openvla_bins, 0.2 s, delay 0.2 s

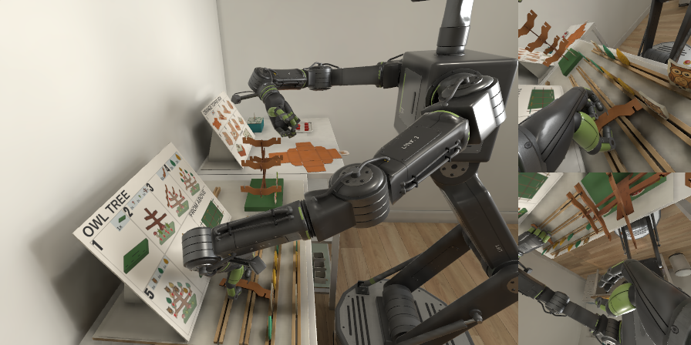R 82 -134 838, 30 39 -87, 33 82 47, 18, tips 15 30 125, 24 63 126, 6 63 126, -10 40 66, -21 39 59. L -39 268 696, 6 89 44, -38 43 -82, 19, tips 17 -23 106, 17 -71 107, 6 -43 74, -10 -40 66, -22 -39 60. Base. Camera 554, -7 -89 -44

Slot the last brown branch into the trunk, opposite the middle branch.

128 128 128 128 128 128 47 128 128 128 128 128 128 128 128 128 128 128 128 128 128 128 128 128 128 128 128 128 51 128 128 128 128 128 128 128 128 128 128 128 128 128 128 128 128 128 128
